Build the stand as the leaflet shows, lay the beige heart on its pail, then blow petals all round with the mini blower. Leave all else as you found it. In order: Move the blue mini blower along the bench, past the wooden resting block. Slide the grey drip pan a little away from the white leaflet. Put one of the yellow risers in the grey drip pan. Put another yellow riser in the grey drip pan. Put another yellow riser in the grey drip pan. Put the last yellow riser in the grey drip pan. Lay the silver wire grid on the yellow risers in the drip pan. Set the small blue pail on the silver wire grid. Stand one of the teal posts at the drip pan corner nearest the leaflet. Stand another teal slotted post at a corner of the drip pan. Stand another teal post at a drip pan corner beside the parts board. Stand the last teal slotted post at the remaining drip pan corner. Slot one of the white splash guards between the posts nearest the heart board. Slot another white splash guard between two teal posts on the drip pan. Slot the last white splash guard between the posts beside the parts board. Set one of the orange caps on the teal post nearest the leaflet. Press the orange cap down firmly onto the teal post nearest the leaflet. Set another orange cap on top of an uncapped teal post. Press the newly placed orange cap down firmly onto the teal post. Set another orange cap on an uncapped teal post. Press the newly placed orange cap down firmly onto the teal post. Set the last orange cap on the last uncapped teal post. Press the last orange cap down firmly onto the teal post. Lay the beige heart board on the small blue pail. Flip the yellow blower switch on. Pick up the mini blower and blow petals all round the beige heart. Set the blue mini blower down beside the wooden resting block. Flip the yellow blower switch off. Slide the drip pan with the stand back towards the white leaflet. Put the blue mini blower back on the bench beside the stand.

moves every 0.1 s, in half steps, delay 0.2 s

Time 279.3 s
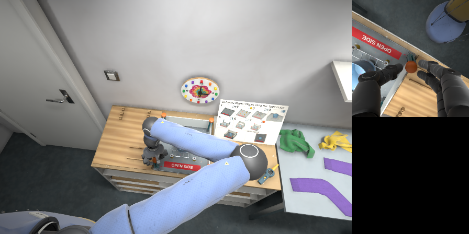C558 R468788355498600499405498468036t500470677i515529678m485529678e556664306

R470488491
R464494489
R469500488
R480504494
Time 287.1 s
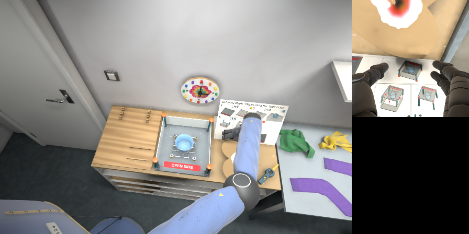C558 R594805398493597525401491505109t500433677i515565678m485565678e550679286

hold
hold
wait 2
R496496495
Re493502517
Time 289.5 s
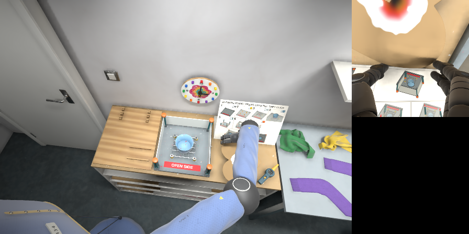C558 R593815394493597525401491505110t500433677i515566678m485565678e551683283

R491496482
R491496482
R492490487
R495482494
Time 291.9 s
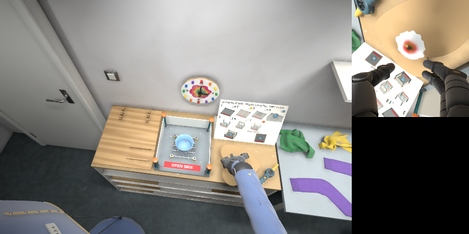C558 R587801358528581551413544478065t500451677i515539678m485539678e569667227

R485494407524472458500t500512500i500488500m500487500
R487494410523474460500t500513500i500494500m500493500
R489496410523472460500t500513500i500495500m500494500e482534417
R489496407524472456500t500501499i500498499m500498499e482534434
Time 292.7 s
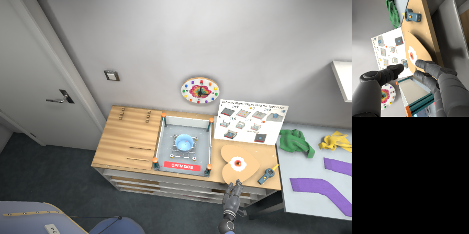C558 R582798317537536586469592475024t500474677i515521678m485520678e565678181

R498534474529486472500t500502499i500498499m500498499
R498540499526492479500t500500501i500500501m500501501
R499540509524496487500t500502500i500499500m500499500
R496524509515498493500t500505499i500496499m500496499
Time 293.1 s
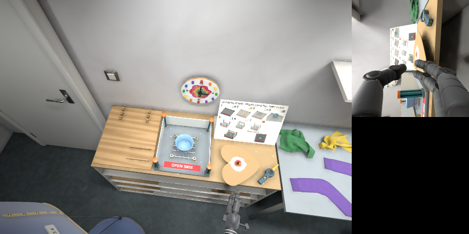C558 R582803306531510595496600491017t500479676i515519677m485518678e564691185

R495508504507500497500t500500501i500500501m500501500
Rt500498501i500501501
hold
Ri500501500
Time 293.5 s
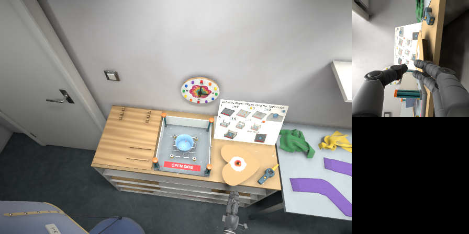C558 R582807308530500595500600500014t500481676i515518678m485517678e562704194

hold
hold
hold
R500512510498500499500
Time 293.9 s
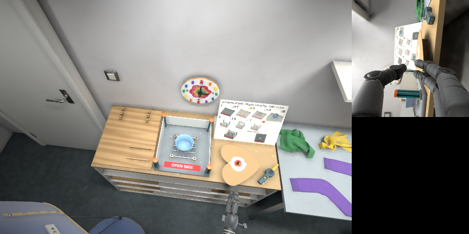C558 R582807308530500595500600500017t500479677i515519678m485519678e562704194

R504530519497500501500e490532510
R506538526496500502500e488538506
R505538528494500501500e488538506
R504528529e487534501
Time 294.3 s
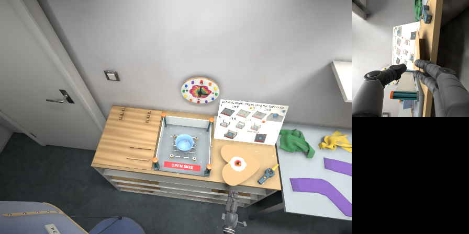C558 R583812311530501595500600499017t500479677i515520678m485519678e561707196

R507514529e488528496
R507504529e491522496
R508498530e492518497
R507498529e495512507
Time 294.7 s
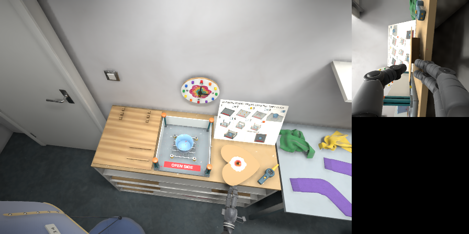C558 R584818318530503595500600497017t500479677i515520678m485519678e559714196

R507496529e497514515
R506498526503500499500e495520521
R504500519507500497500
hold
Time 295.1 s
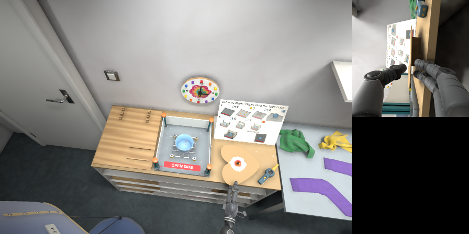C558 R587818324530502595500600498017t500479677i515520678m485519678e558717196

hold
hold
Rt500505500i500495500m500496500
Rm500495500
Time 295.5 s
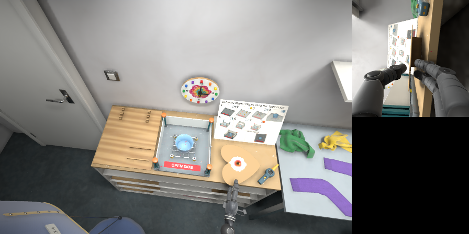C558 R587819326530500596501600500017t500479677i515520678m485519678e557720199

Rt500506500i500494500m500495500
Rt500506500i500494500m500495500
Rt500505500i500494500m500495500
Rt500506500i500494500m500495500
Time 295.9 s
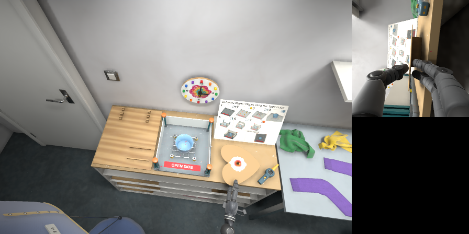C558 R587819326530500596501600500006t500485677i515514678m485515678e557720199

Rt500500499i500495500m500495500
Rt500507497i500494497m500496498
Rt500519490i500485492m500487493
Rt500530483i500478488m500480489
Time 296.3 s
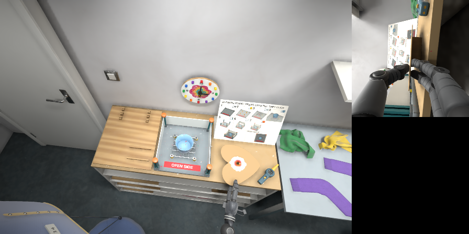C558 R587819326530500596501600500000t500487677i515510679m485510679e557720199

Rt500532481i500476487m500477488
Ri500476487
hold
hold
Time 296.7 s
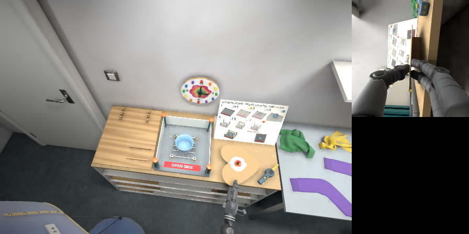C558 R587819326530500596501600500000t500490676i515509678m485509677e557720199

R497482501
R497468501503500499500
R498464499504500498500
R498468499504500498500
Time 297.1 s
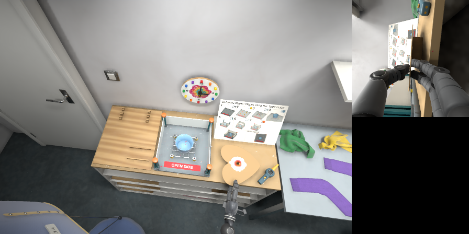C558 R587818326530500595500600500000t500490676i515509678m485509677e557719199

R498476499
hold
hold
hold
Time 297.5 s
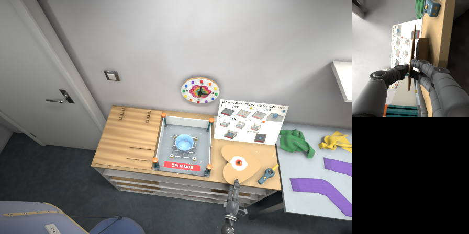C558 R587812326530498595501600502000t500490676i515509678m485509677e558716196

hold
hold
hold
hold
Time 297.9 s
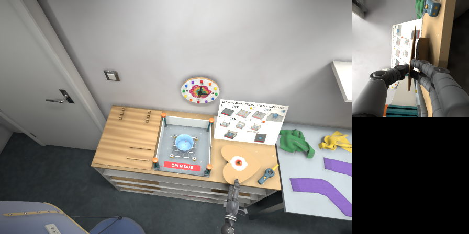C558 R587812326530498595501600502000t500490676i515509678m485509677e558716196

hold
R499496502
hold
hold
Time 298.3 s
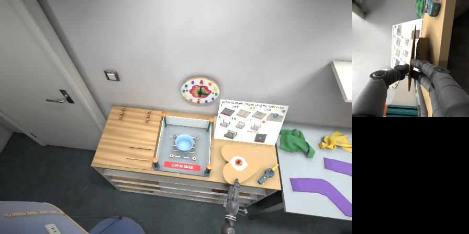C558 R587812326530498595501600502000t500490676i515509678m485509677e558716196

hold
R497472501507500497500
R497450501511500495500
R497440498513500495500e503490499
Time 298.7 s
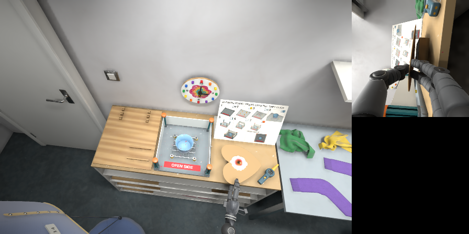C558 R587811326530497595501600502000t500490676i515509678m485509677e558716196

R498434499513500495500
R497426501512500496500
R497418501
R493414500
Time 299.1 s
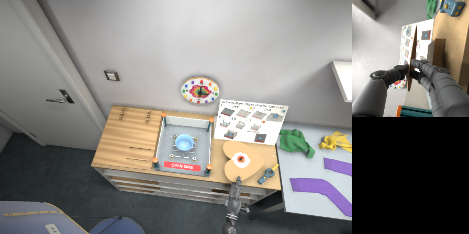C558 R587798326530489595504599511000t500490676i515509678m485509677e559713195

R487416498e510450468
R468432500
R450452502
R428480501503498499500
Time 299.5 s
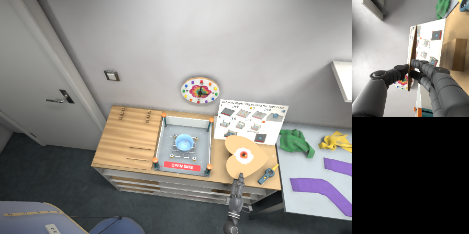C558 R585781326530487594505599512000t500490676i515509677m485509677e561702187

R414496501
R406506503e496526517
R404506504504498498500e497528525
R405506510e496532527
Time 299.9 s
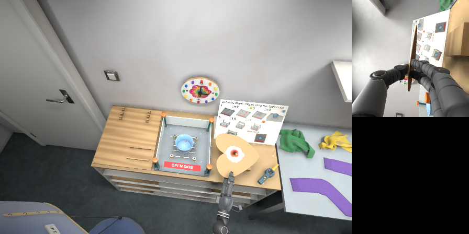C558 R569777327530487595504599513000t500490676i515509677m485509677e561701184

R407508515e493540524
R410506521501498498500e486548513
R411506526e484552513
R414506533503498499500e479560510
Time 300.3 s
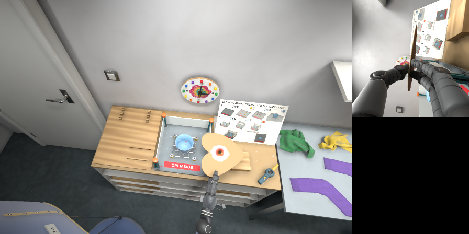C558 R549780329529486595505599513000t500490676i515509677m485509677e560708189

R417506539e472568505
R418506545e473564518
R420506552e480556540
R420506556501498498500e480554550
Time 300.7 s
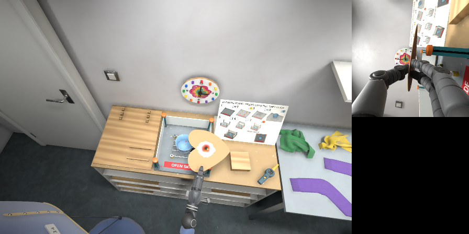C558 R533781336528486595504599513000t500490676i515509677m485509677e555721191

R422506556e472562534
R424504554e467562533
R425506552503498499500e469556544
R438502544e478540543
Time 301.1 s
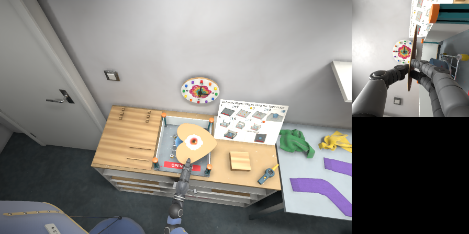C558 R514784349527486595505599513000t500490676i515509677m485509677e549734200

R453502533e484526533
R476500517e494510515
R492498504500500500500
hold
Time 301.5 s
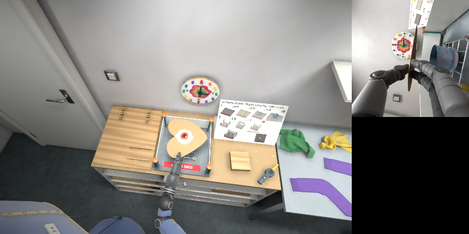C558 R502785358527485595505599514000t500490676i515509677m485509677e544745209

hold
hold
hold
hold
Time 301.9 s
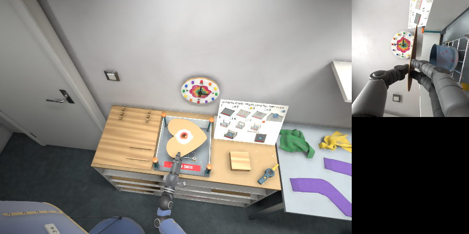C558 R502785358527485595504599514000t500490676i515509677m485509677e543745210

R497514501
R496534502
R495542504
R496542502
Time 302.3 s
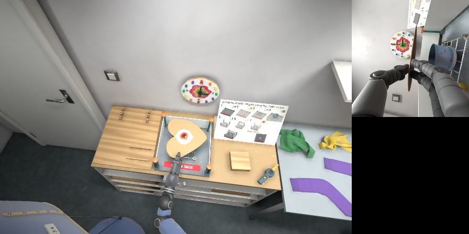C558 R502787358527485595504599514000t500490676i515509677m485509677e543746210

R496542499
R496540499
R498534499500500500500
R498526499
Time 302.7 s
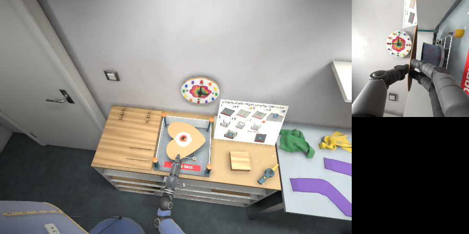C558 R501798359527485595505599514000t500490676i515509677m485509677e539751211

R497518501e489512488
R497512501498500499500e488514482
R497506498
R498500499500500500500
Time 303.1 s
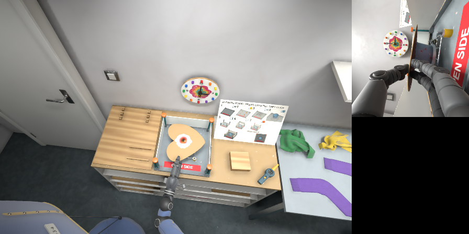C558 R501804359526486595504599514000t500490676i515509677m485509677e536754211

hold
hold
hold
hold
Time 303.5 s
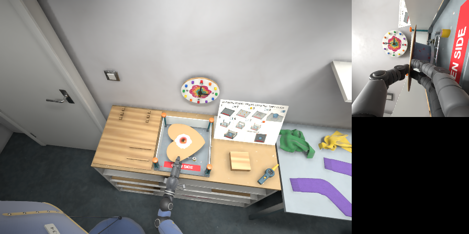C558 R501805359526486596504599513000t500490676i515509677m485509677e535755210

R497496498496500502500t500517492i500488495m500489495
R497496498492500502500t500501500i500499500m500499500
R497496501492500502500t500499500i500501500m500501500
R498496499492500502500t500498500i500502500m500502500
